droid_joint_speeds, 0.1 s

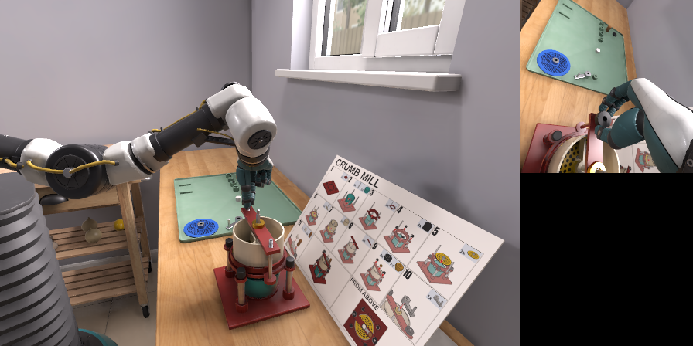R joints 68 39 50 55 -105 -63, 567 -492 199, 0 0 -100, 64 77 0, 21, tips 15 29 124, 24 66 126, 6 65 125, -10 43 56, -22 42 51. Torso joints 308. Base. Camera 229 -965 490, 58 73 -36, 79 -62 1

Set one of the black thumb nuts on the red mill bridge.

[-0.07, 0.01, 0.05, 0.04, 0.02, 0.02, 0.94, 0.000, 0.000, 0.000, 0.000, 0.000, 0.000, 0.000, 0.000, 0.000, 0.000, 0.000, 0.000, 0.000, 0.000, 0.000, 0.000, 0.000, 0.000, 0.00]
